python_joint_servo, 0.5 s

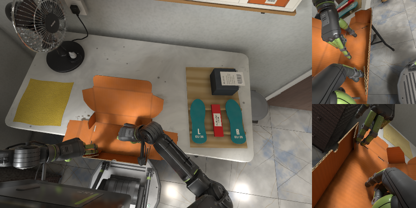R joints 9 35 -47 115 53 -63 -41, 275 -56 15, 1 1 -100, 4 100 1, 62, tips 15 -7 124, 15 97 126, 6 43 71, -10 40 63, -22 39 57. L joints 14 64 -78 138 13 -46 24, 178 132 41, -4 4 -100, -49 87 6, 96, tips 15 12 123, 24 -107 124, 6 -106 125, -10 -41 66, -21 -39 60. Torso joints 455. Base. Camera 173 -187 809, 35 4 -94, 14 -99 1
right.servo_j([0.158, 0.609, -0.823, 1.999, 0.932, -1.104, -0.718])
right.gripper.move(0.062)
right.move_thumb(0.015, -0.007, 0.124)
right.move_index(0.015, 0.097, 0.126)
right.move_middle(0.006, 0.043, 0.071)
right.move_ring(-0.010, 0.040, 0.063)
right.move_little(-0.022, 0.039, 0.057)
left.servo_j([0.252, 1.116, -1.364, 2.414, 0.223, -0.797, 0.424])
left.gripper.move(0.096)
left.move_thumb(0.015, 0.012, 0.123)
left.move_index(0.024, -0.107, 0.124)
left.move_middle(0.006, -0.106, 0.125)
left.move_ring(-0.010, -0.041, 0.066)
left.move_little(-0.021, -0.039, 0.060)
torso.move(0.455)
base.move(0.000, 0.000, 0.000)

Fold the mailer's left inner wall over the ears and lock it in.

right.servo_j([0.149, 0.611, -0.825, 1.975, 0.939, -1.084, -0.743])
right.gripper.move(0.059)
right.move_thumb(0.015, -0.004, 0.125)
right.move_index(0.015, 0.096, 0.126)
right.move_little(-0.021, 0.039, 0.058)
left.servo_j([0.320, 1.358, -1.361, 2.377, 0.424, -0.541, 0.295])
left.move_thumb(0.015, 0.013, 0.123)
left.move_index(0.024, -0.106, 0.124)
left.move_middle(0.006, -0.107, 0.125)
left.move_little(-0.021, -0.039, 0.059)
